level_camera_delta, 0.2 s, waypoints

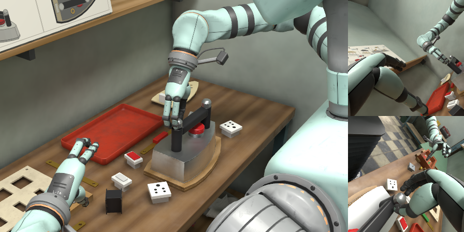R 19 508 892, 0 100 0, -41 0 -91, 28, tips 12 19 104, 20 60 105, 6 59 105. L -136 485 658, 17 53 83, -10 85 -52, 81, tips 13 10 103, 18 -89 104, 3 -90 105. Base. Camera 650, 1 49 87, 100 -3 0

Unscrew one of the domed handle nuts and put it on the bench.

R500501501500496501491t501505500i500496500m500495500 L500500500i500500500 B500500500
